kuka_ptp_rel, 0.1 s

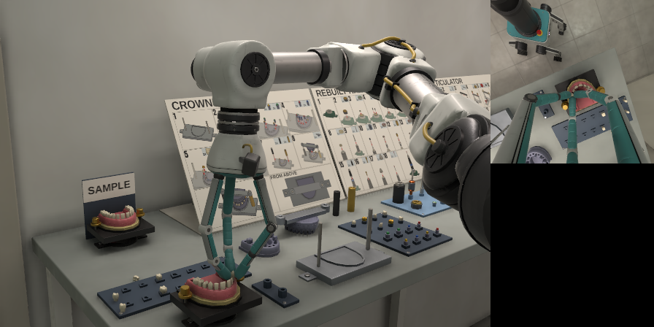R joints 39 104 -19 126 -71 86 -129, 361 -342 73, 4 10 -99, 94 -34 0, 3, tips 0 -9 199, 8 5 200, -4 3 199. Torso joints 214. Base. Camera 390 366 417, -6 -97 -25, -100 6 1

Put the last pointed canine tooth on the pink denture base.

PTP_REL {A1 -0.24, A2 -0.23, A3 0.09, A4 0.03, A5 -0.25, A6 -0.05, A7 0.15}
GRIP(0.0)
